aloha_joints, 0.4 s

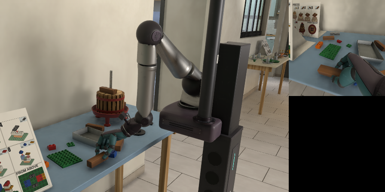R joints -71 52 -7 132 26 -50 59, 293 358 39, 3 58 -81, 100 -5 0, 12, tips 15 27 124, 15 65 126, 6 44 68, -10 40 60, -21 40 54. Torso joints 675. Base. Camera -460 1214 620, 52 -81 -27, -83 -56 5
[-1.243, 0.903, -0.126, 2.297, 0.458, -0.865, 1.025, 0.12, 0.015, 0.027, 0.124, 0.015, 0.065, 0.126, 0.006, 0.044, 0.068, -0.010, 0.040, 0.060, -0.021, 0.040, 0.054, 0.675, 0.000, 0.000, 0.000]

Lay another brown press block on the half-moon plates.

[-1.254, 0.753, -0.144, 2.345, 0.485, -0.775, 0.962, 0.00, 0.016, 0.042, 0.120, 0.018, 0.050, 0.121, 0.006, 0.044, 0.064, -0.010, 0.041, 0.057, -0.021, 0.041, 0.052, 0.675, 0.000, 0.000, 0.000]
